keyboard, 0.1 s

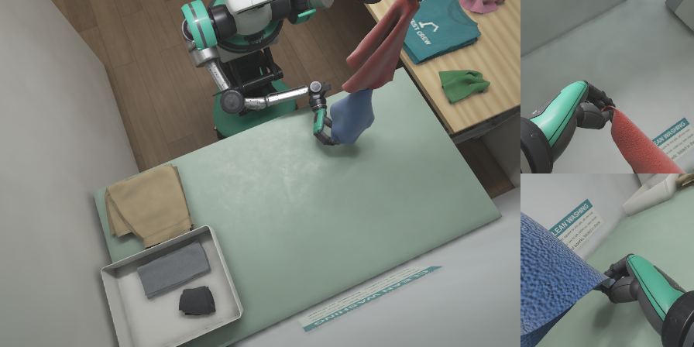R 277 1121 469, 75 27 -61, -63 0 -78, 0, tips 18 44 123, 23 58 126, 4 52 124, -12 49 122, -27 51 109. L 306 515 539, 3 50 -87, -3 87 50, 0, tips 17 -45 123, 25 -58 127, 4 -53 125, -13 -48 121, -28 -50 110. Base. Camera 1206, -2 96 29, 100 2 0

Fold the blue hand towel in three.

B 16 2 0.0
